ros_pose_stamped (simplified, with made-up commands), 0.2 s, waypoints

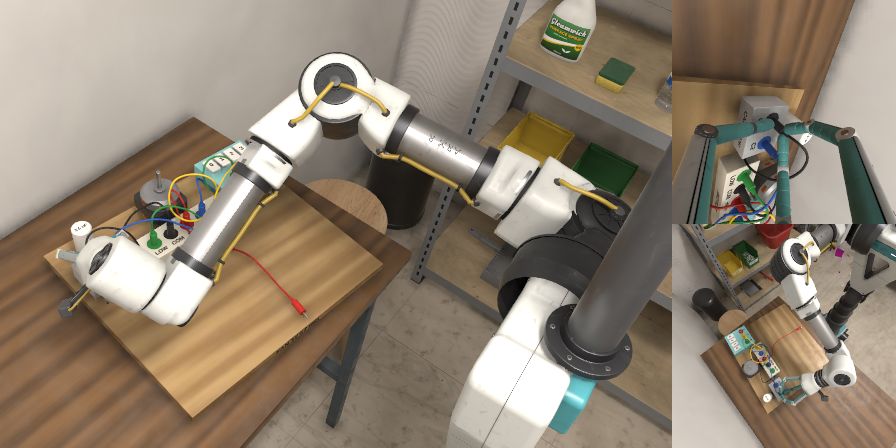R 698 94 910, 67 -27 -70, 63 -30 72, 11, tips 0 -22 200, 7 2 197, -7 2 196. Camera 64 488 1807, 30 -60 -74, -81 -57 13
pose: {position: {x: 0.6980, y: 0.0935, z: 0.9102}, orientation: {x: 0.774, y: 0.498, z: 0.225, w: 0.319}}
gripper: {position: 0.0115}
thumb: {thumb_x: 0.0000, thumb_y: -0.0219, thumb_z: 0.1998}
index: {index_x: 0.0072, index_y: 0.0021, index_z: 0.1969}
middle: {middle_x: -0.0066, middle_y: 0.0023, middle_z: 0.1963}

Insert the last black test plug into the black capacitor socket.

pose: {position: {x: 0.6950, y: 0.0952, z: 0.8952}, orientation: {x: 0.775, y: 0.500, z: 0.222, w: 0.318}}
gripper: {position: 0.0164}
thumb: {thumb_x: 0.0000, thumb_y: -0.0222, thumb_z: 0.1994}
index: {index_x: -0.0108, index_y: -0.0034, index_z: 0.1897}
middle: {middle_x: 0.0108, middle_y: -0.0028, middle_z: 0.1893}
